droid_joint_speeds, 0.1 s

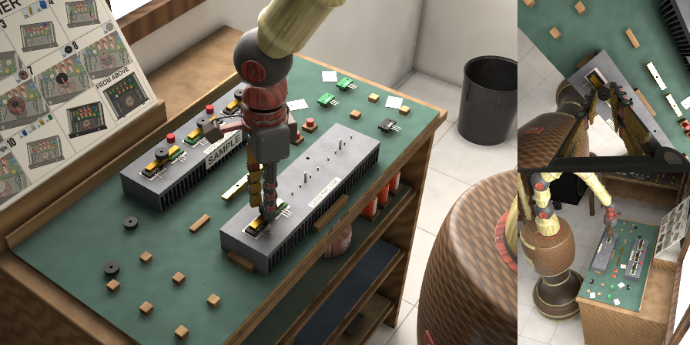R joints 37 4 38 107 0 32 142, 389 -268 106, 0 0 -100, 2 -100 0, 23. Torso joints 221. Base. Camera 616 502 890, -20 -72 -67, -96 28 -2

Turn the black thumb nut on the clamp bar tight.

[0.01, -0.01, 0.00, 0.01, 0.02, 0.00, 1.05, 0.71, 0.000, 0.000, 0.000, 0.00]
